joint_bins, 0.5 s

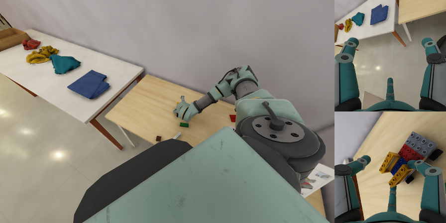R joints 65 55 -121 112 30 -91 -22, 465 -397 96, 63 -39 -67, -56 37 -74, 87, tips 0 -57 146, 38 31 146, -37 32 146. L joints -30 68 74 122 -109 105 -142, 347 465 495, 66 -35 -66, -56 -82 -12, 142, tips 0 82 147, 71 -41 147, -71 -41 147. Torso joints 472. Base. Head -32 55. Camera 85 -37 757, 49 -31 -82, -53 -85 0

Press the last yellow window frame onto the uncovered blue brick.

128 128 128 128 128 128 128 157 128 128 128 137 127 129 119 127 129 128 128 128 128 128 128 128 255 128 128 128 128 128 128 128 128 128 128 128 128 128 128 128
